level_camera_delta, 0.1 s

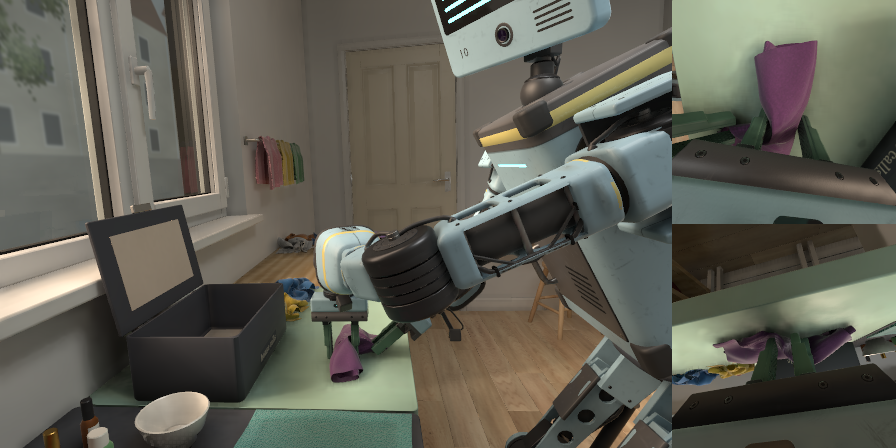R 69 367 795, -74 67 10, -12 1 -99, 20. L -6 372 778, 0 100 0, -99 0 13, 40. Base. Camera 389, -1 14 99, 100 5 0

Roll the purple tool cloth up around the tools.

R500499500 L500500500
